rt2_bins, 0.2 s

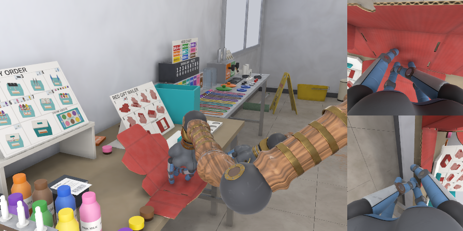R 628 -198 729, 81 6 -58, 43 -74 52, 0, tips 0 29 160, 30 4 189, -1 38 190, -32 4 190. L 715 49 789, 29 -27 -92, -66 63 -40, 0, tips 0 -29 159, 34 -6 189, -1 -37 190, -31 -5 190. Base. Camera 265 1083 1377, 40 -87 -29, -91 -42 0

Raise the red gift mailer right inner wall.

0 129 129 144 131 127 130 255 128 128 128 128 128 128 128 126 128 128 128 128 128 128 128 128 128 128 255 128 128 128 128 128 128 128 128 128 128 128 128 128 128 128
